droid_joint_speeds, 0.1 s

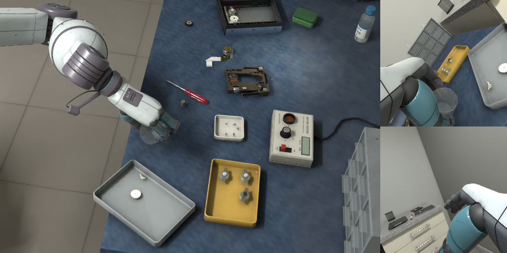R joints 61 32 -1 135 -115 66 -128, 637 -98 267, 13 87 -48, 93 5 35, 119, tips 21 -14 152, 30 130 154, 6 130 155. L joints -7 45 63 137 28 -91 31, 370 707 85, -7 36 -93, -73 -66 -20, 45, tips 21 -23 153, 29 -89 155, 6 -88 154. Torso joints 269. Camera 1332 346 1296, -59 28 -76, 36 93 7

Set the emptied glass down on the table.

[0.00, 0.00, 0.00, 0.00, 0.00, 0.00, 0.00, 0.00, 0.000, 0.000, 0.000, 0.000, 0.000, 0.000, 0.000, 0.000, 0.000, 0.12, -0.32, 0.33, -0.10, 0.45, 0.16, 0.10, 0.75, 0.000, 0.000, 0.000, 0.000, 0.000, 0.000, 0.000, 0.000, 0.000, 0.000]
